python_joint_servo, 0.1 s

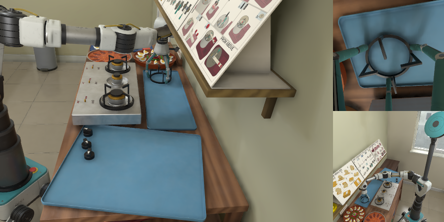R joints 83 49 -77 45 -97 84 -1, 695 -471 19, 7 1 -100, -100 7 -7, 118, tips 0 -65 199, 58 34 199, -56 33 199. Torso joints 305. Base. Camera -568 -1094 665, 78 35 -53, 45 -89 8
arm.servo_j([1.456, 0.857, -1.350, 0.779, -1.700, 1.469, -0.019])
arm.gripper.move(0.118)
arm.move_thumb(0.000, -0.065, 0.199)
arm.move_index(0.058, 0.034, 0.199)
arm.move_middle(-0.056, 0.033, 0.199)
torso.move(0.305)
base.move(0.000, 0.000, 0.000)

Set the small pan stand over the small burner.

arm.servo_j([1.386, 1.051, -1.304, 1.130, -1.686, 1.292, 0.130])
arm.gripper.move(0.103)
arm.move_thumb(0.000, -0.040, 0.199)
arm.move_index(0.025, 0.015, 0.197)
arm.move_middle(-0.026, 0.014, 0.197)
